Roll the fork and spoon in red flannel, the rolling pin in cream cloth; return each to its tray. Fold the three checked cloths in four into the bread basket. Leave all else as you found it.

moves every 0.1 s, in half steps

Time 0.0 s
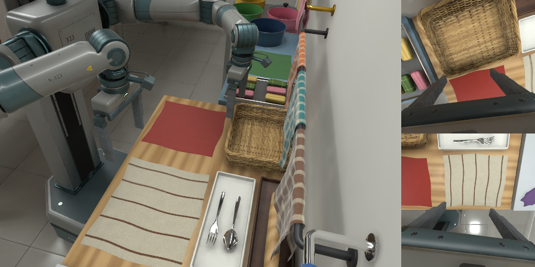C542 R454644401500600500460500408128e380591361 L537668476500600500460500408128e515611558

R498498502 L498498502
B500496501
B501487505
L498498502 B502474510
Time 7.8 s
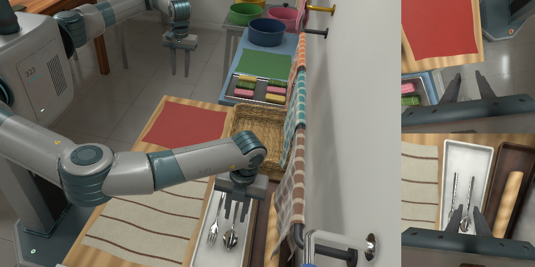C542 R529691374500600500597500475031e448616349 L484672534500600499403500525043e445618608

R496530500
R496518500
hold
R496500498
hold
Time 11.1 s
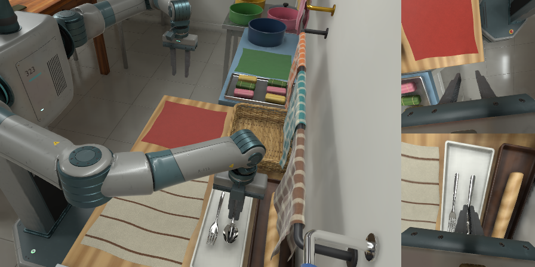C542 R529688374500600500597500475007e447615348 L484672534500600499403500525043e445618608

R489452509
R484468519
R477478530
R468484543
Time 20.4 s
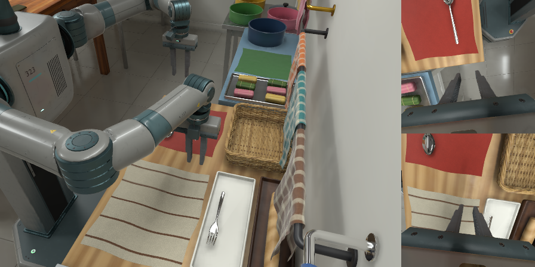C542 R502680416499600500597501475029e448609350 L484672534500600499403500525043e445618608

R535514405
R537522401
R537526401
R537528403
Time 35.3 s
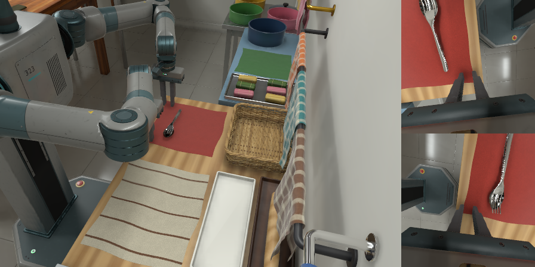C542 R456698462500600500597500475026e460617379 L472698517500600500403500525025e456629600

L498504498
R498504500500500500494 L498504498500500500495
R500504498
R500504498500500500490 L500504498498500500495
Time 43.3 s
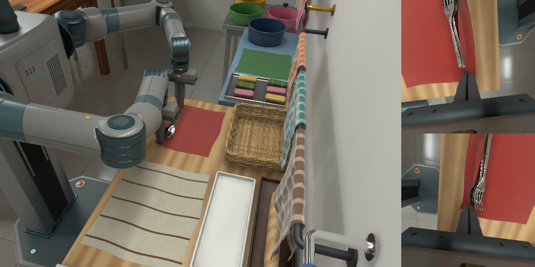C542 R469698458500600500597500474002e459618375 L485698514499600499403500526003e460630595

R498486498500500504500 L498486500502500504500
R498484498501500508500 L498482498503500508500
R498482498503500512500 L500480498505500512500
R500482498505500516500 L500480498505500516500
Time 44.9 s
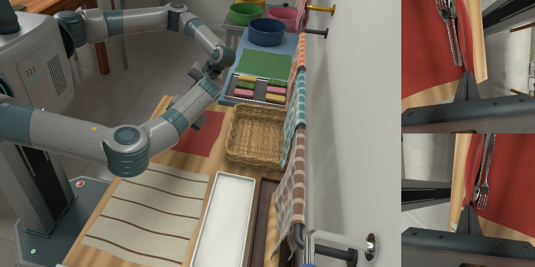C542 R474690457446583514580556479002e459629378 L489690513446583514420444521003e477626574

R510504497506500525500 L510502497508500525500e531486445
R510504497506500523500 L512504497506500523500e527490448
R509504495506500521500 L510504497506500521500e525496450
R507506495505500516500 L506504497505500516500e520496458
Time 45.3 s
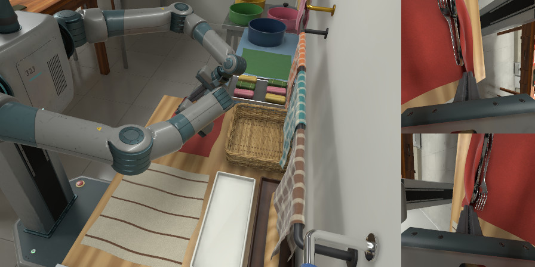C542 R476691456435574517572567481002e460633384 L492691512434574516429432519003e482623566

R504504496503500512500 L504502496505500512500
hold
hold
hold
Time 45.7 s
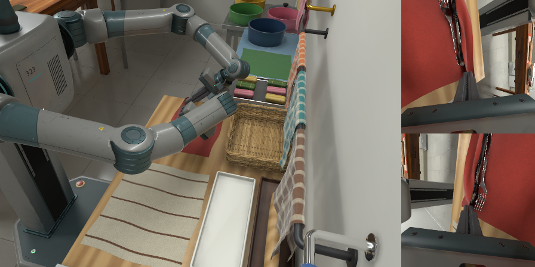C542 R477692456432571518569570482002e460635386 L493691512431571517432429518003e483623562

R498498498500500500500
hold
hold
hold
R500500498500500502500 L500500498500500502500e507496485
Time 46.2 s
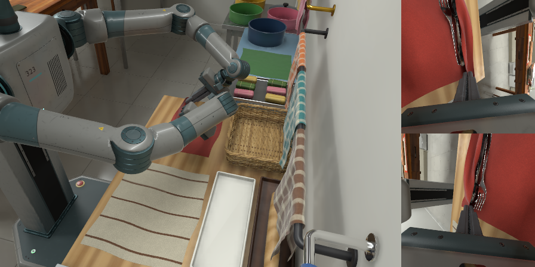C542 R477692456432571518569571482002e460636386 L492692512431571517432429518003e483623562

R504502496 L504502496e510492479
R509504495502500504500 L508504497502500504500e513492471
R513504493502500504500 L511502495e510492473
R512504495502500504500 L509502495502500504500e511490471
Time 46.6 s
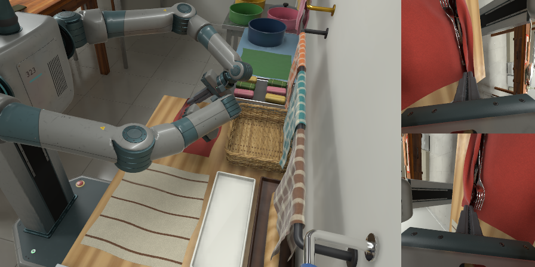C542 R479693455430569518567572482002e460637389 L494692512430569518433428518003e485621559

R508502497 L506502497e508492477
R504502496 Le508498481
hold
hold
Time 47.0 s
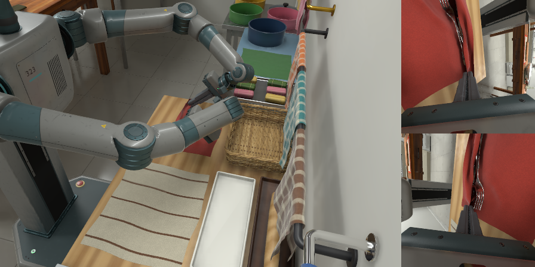C542 R480693455429568518566573482002e460637391 L495693511429568518434427517003e486620557

hold
hold
R496498500
R496498500500500500506 L498498500500500500506
R498498498 Le503498492
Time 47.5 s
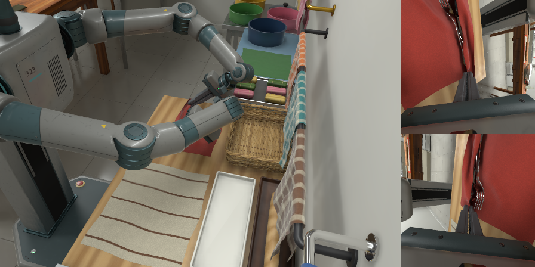C542 R480693455429568518566573482007e460637391 L495693511429568518434427517004e486620557

L500498500
hold
hold
hold
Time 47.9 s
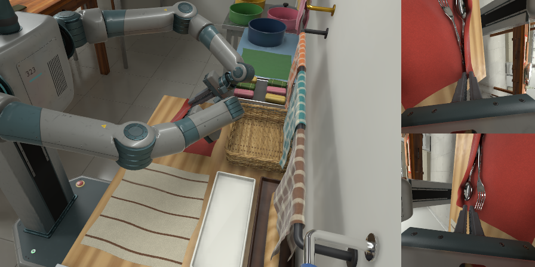C542 R480693455429568518566573482007e460637391 L495693511429568518434427517007e486619556

hold
hold
hold
hold
hold
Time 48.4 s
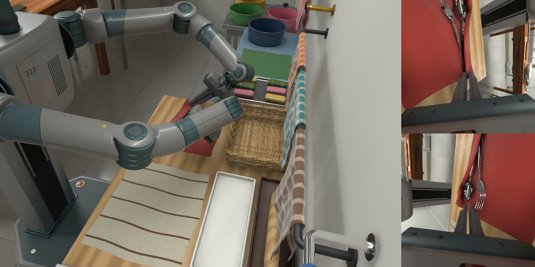C542 R480693455429568518566573482007e460637391 L495693511429568518434427518007e486619556

hold
hold
hold
hold
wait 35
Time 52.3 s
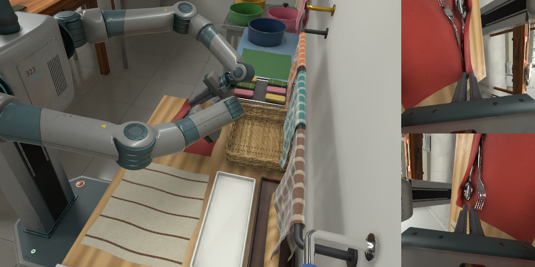C542 R480693455429568518566573482007e460637391 L495693511429568518434427518007e486619556

R496498498500500500509 L498498498500500500508
R498498498 Le505496490
R500498496500500500506 L500496498500500500506
R502496496 L504494498
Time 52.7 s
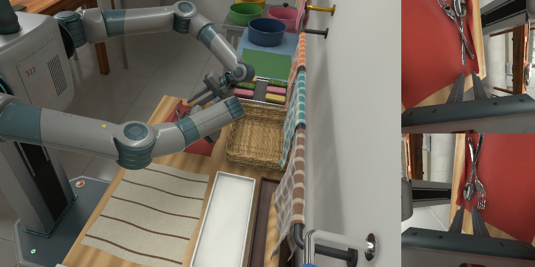C542 R480693455429568518566573482021e460637391 L496693511429568518434427518021e486618556

R504494496500500500505 L506494497500500500504
R508490497 L508492497
R512488495500500500503 L512488495500500498503
R517484493500500498500e500496518 L517484493e508486477
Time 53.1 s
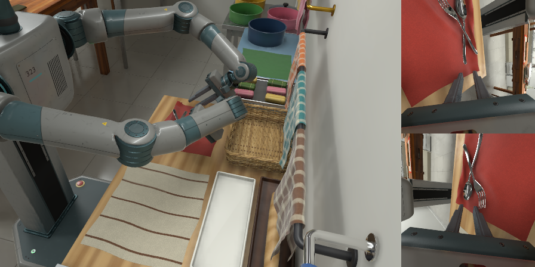C542 R483692454429568518566573482029e461636393 L498692511429568518434427518028e487618555

R521482492501500494500e505480516 L521482492499500494503
R523480490499500490500 L525478490499500492500
R525478490497500488505 L527476492497500488500
R523478492495500486500 L525476492495500484500
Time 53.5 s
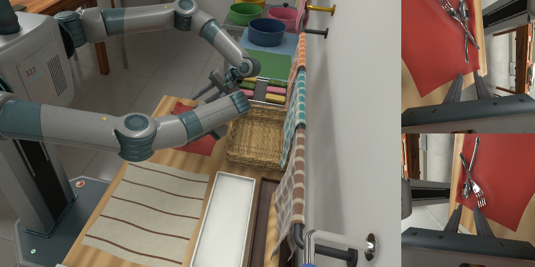C542 R487688453433572518570569482034e461632394 L503688510432572517431430518031e487614552

R521478494496500482504 L521476494496500482507
R515478493494500477500 L515478493494500477500
R511478493493500471505 L511480495494500473505
R509480495491500465500 L511480495491500465500
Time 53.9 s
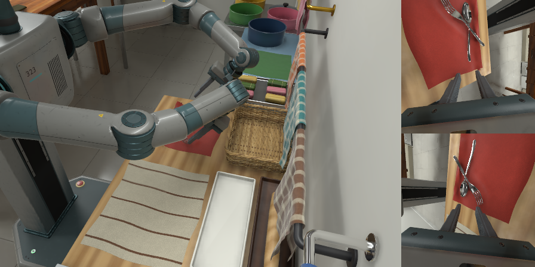C542 R490685452444581514579558479043e462626390 L506685509443581514422441521043e485610557

R510478497489500461504 L510480497489500461504
R510480497490500459500 L510480497488500459500
R511482495490500459503e493450463 L510482497488500459500e471470554
R509486495491500465500 L509484495489500465500
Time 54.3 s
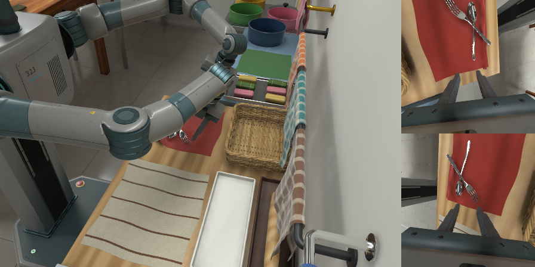C542 R492682452465593508590536476050e461618382 L508682509465593509410464524047e480604567

R507488495495500471500 L507486495493500471500
R504492498496500482500 L502492496496500482500
L500494496497500492503
L498498498
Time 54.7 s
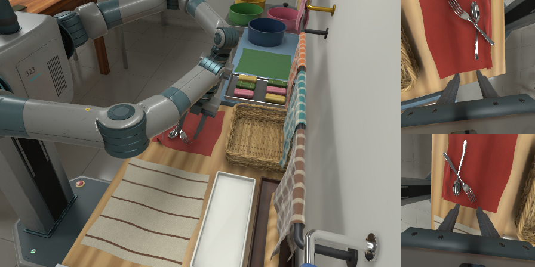C542 R493681451475597506594525475050e460613379 L509681508475597506407474525050e477601572

hold
hold
R496498498
hold
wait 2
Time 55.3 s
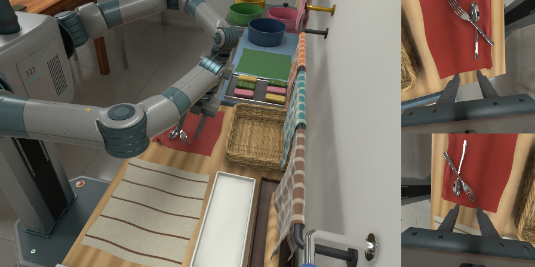C542 R493681451475597506594526475050e460613379 L509681508475597506407474525050e477602573

R491498511500492498497 L495496512501500494500
R486498523501486494493 L490496523497500488500
R476498538499476490500 L485494537496500480500
R474500548499472486495 L478494546494500477500
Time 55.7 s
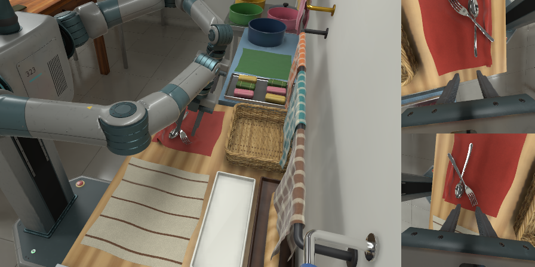C542 R492681455477597504596523482043e460613381 L508681511480598504405480525050e473601578

R471500556499466486500 L473494552494500475500
R471502560499466486495 L471494554494500477500
R470502562499464486500e507488551 L467496553494500479500
R470502564499464486497 L465496553495500484500e435508570
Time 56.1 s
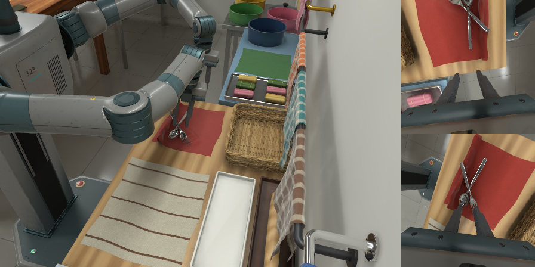C542 R486682466486599499599514505030e461612388 L503680522496600500403496526050e463603592

R472502562501466486500 L459498553497500488500
R472504562503468488496 L457498550
R474512562503470488500 L449504550
R476520564503470490497 L445508549
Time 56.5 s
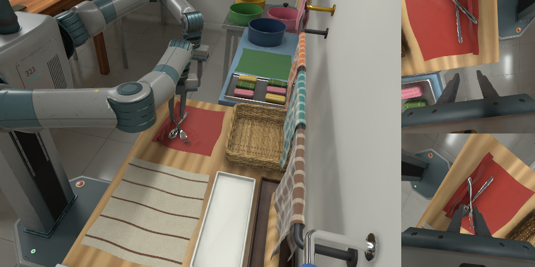C542 R482684477494600498597506524023e462610396 L495681531500600499403500526050e452605602

R478526564503470490500 L443512549
R478528562503472492500 L444512545
R481524551503476492500 L450512538
R484520539503482494500 L459508526
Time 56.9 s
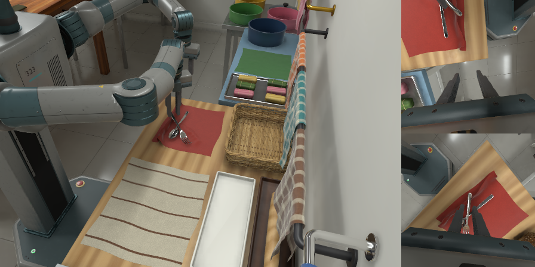C542 R479688488499600499592501539023e463613405 L486683539500600499403500526050e442610610

R492512521502490496500 L474504516
hold
hold
hold
R498504500
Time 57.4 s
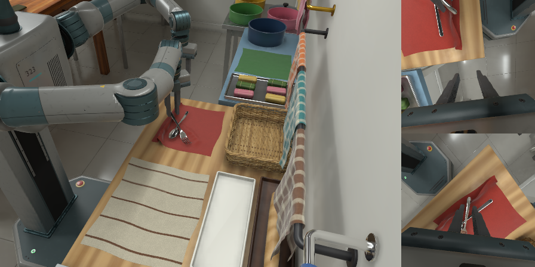C542 R478690490500600500591500542023e463614407 L484684540500600499403500526050e439611612

R496510500500500500497
R496518498
R496522498502500500500
R498522496
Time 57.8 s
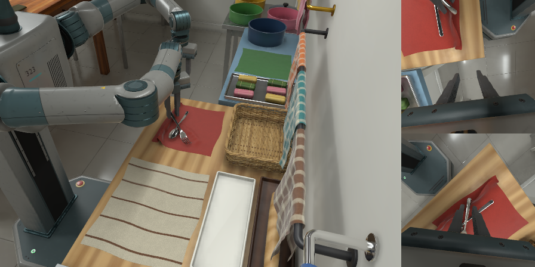C542 R478692490500600500591500542023e463616407 L484684540500600499403500526050e439611612

R498518496
R498510498
hold
hold
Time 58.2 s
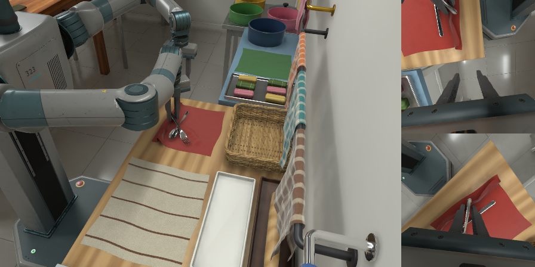C542 R478695490500600500591500542020e463618406 L484684540500600500403500526050e439611612

hold
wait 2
R498498498500500500480
hold
hold
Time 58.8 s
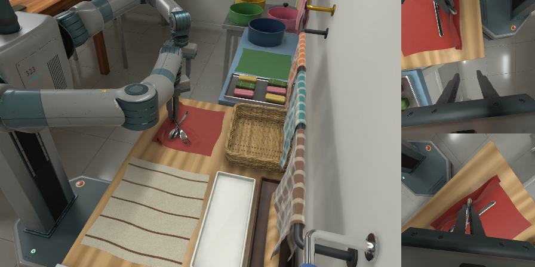C542 R478695490500600500591500542010e463618406 L484684540500600499403500526050e439611612

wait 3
R496492498
R496488498
R498482498
R498478500
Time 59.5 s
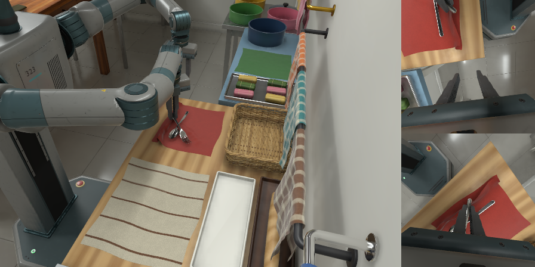C542 R478693489500600500591500542010e463618406 L484684540500600499403500526050e439611612

R498474500
R498474500e499480506
R496478500
R498484498
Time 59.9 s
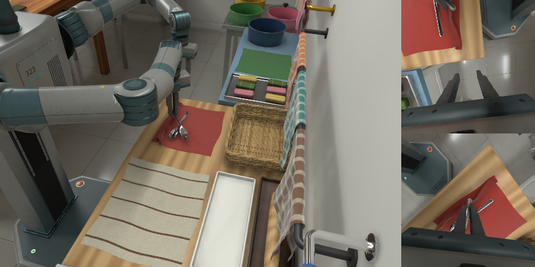C542 R478690490500600500591500542010e463614406 L484684540500600499403500526050e439611612

R498490498
hold
hold
hold
R500496502498504498500
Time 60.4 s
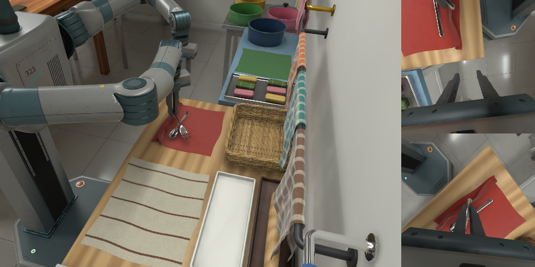C542 R478689489500600500591500542010e463614406 L484684540500600499403500526050e439611612

R504496502498510498500
R508496505496518498500
R512496505496522500500
R513496507496526500500
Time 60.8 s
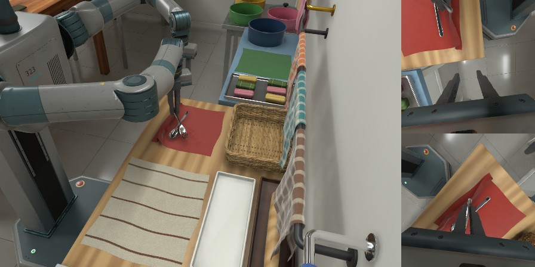C542 R480689490500600498595500532010e462613408 L484684540500600500403500526050e439611612

R515496509496528498500
R515496509496530498500
R517496510494532497500
R517498510494532497500
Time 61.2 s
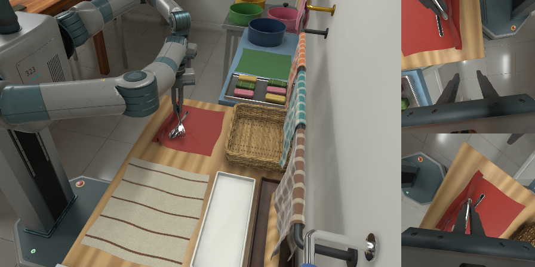C542 R483688492500600495599500515010e462613412 L484684540500600500403500526050e439611612

R515498509496532498500
R515498507496530498500
R513500507496530500500
R513506507496532500500
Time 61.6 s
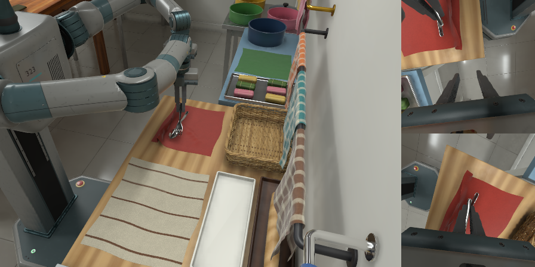C542 R486688494500600493600500498010e462613417 L484684540500600500403500526050e439611612

R513510509496532500500
R513514509496532500500e495506534
R511516509496530500500
R510514505498526500500
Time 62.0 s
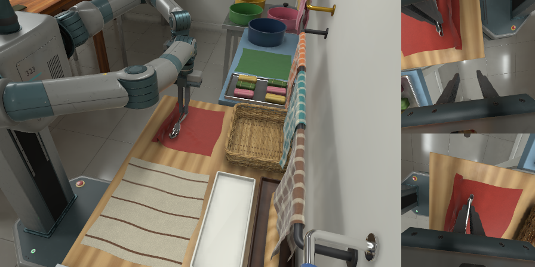C542 R489691496498600491597500477010e461614422 L484684540500600500403500526050e439611612

R506512505498520500500
hold
hold
R498498500500502500500
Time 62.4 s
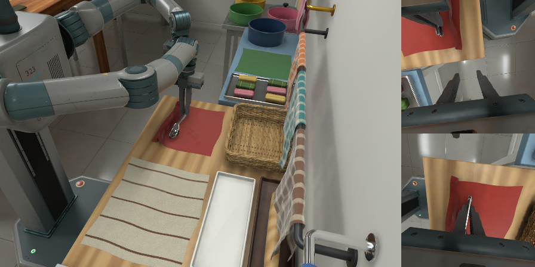C542 R490693496497599490596500470010e461615424 L484684540500600500403500526050e439611612

hold
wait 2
R498500498
R498502498
R498504498
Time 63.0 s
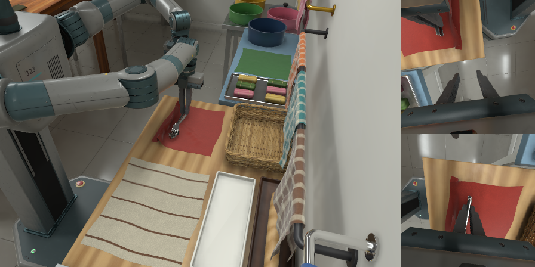C542 R490693496497599490595500470010e461615424 L484684540500600499403500526050e439611612

R498504498
R498504498
R498504500
R496504500
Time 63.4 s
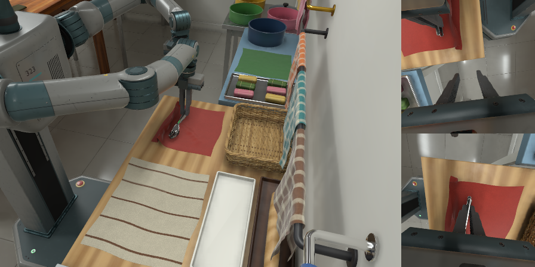C542 R490694496497599490595500470010e461616424 L484684540500600499403500526050e439611612

R496504500
R496504498
R498506498
R498506498
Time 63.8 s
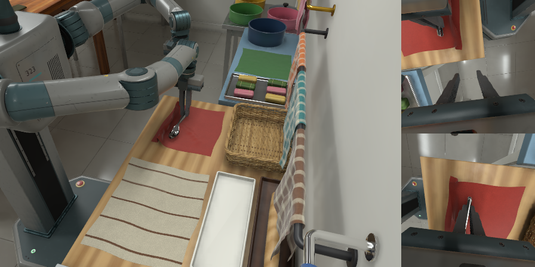C542 R490695496497599490595500470010e461617424 L484684540500600499403500526050e439611612

R498506498
hold
hold
hold
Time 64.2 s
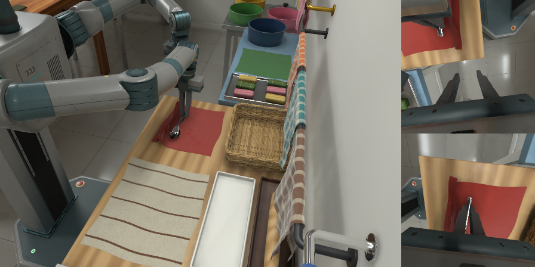C542 R490696496497599490595500470010e461618424 L484684540500600499403500526050e439611612

R498498500500500500510
R498498500500500500505
hold
hold
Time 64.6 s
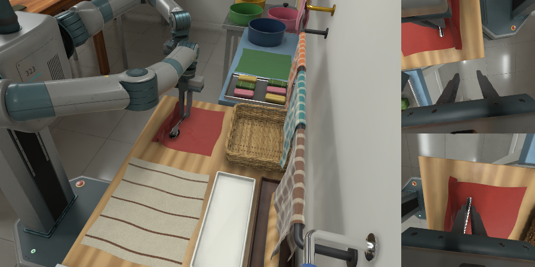C542 R490697497497599490595500470015e461618425 L484684540500600499403500526050e439611612

R498498498502500500504
hold
R498498498500500500505
hold
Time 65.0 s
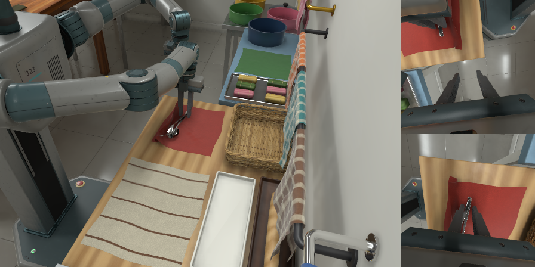C542 R490697496496599491595501470024e461618424 L484684540500600500403500526050e439611612

hold
hold
hold
hold
R498486500500500498503
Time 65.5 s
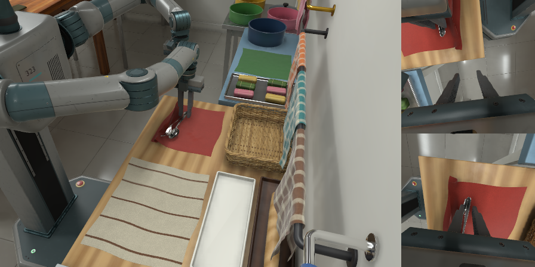C542 R490697496496599490595500470024e461618425 L484684540500600499403500526050e439611612

R498472502
R498460502
R498458502
R494464499
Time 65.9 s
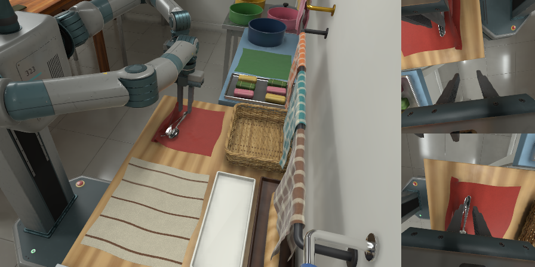C542 R490691497497599490595500470027e461615425 L484684540500600499403500526050e439611612

R490474495502500500496
R479482488504498500500
R466488479506496499494e506486456
R451490469508496497500 L498498498
